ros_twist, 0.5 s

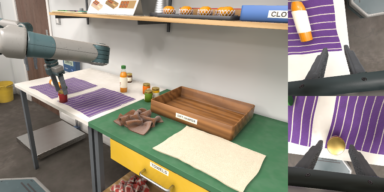R 455 -18 71, 21 0 -98, 0 -100 0, 72. L 455 335 147, 0 -1 -100, -100 2 0, 45. Base. Camera -195 -1180 529, 72 59 -36, 64 -77 3

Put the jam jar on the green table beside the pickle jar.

right_twist: {linear: {x: 0.011, y: 0.000, z: -0.049}, angular: {x: 0.00, y: 0.00, z: 0.00}}
right_gripper: {position: 0.072}
left_twist: {linear: {x: 0.000, y: 0.000, z: 0.000}, angular: {x: 0.00, y: 0.00, z: 0.00}}
left_gripper: {position: 0.045}
cmd_vel: {linear: {x: 0.000, y: 0.000}, angular: {z: 0.000}}
